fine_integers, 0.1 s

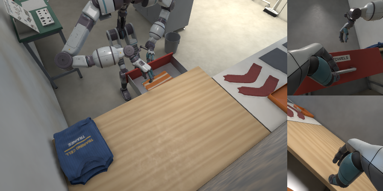R 560 -93 915, 30 8 -95, 91 27 31, 40, tips 21 28 153, 30 88 155, 6 88 155. L 246 104 691, 63 -57 -53, -65 -1 -76, 4, tips 22 -46 153, 29 -71 154, 6 -70 154. Base. Camera 1301 -560 1971, -49 28 -83, 50 86 0
55981,-9346,91469,17530,23478,3672,4012,2124,2774,15338,2952,8813,15453,605,8840,15494,24556,10419,69073,-15666,20646,-14163,382,2200,-4643,15262,2942,-7144,15450,626,-6986,15405,0,0,0

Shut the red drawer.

56039,-9330,91438,17533,23482,3667,3996,2121,2708,15357,2953,8822,15462,606,8832,15498,26337,10515,69069,-15677,20630,-14114,0,2477,-7242,14202,2893,-5331,14750,669,-6141,14971,0,0,0
